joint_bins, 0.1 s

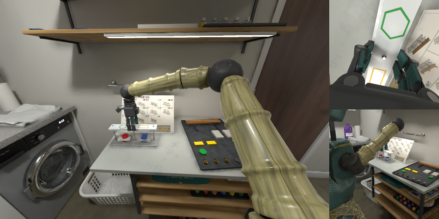R joints 124 12 59 85 -54 -74 -20, 779 78 133, 0 0 -100, 98 -20 0, 56. Torso joints 457. Base. Camera 141 -17 538, 89 -16 -43, -18 -98 0

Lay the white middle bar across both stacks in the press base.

127 128 127 128 128 129 128 99 128 128 128 128
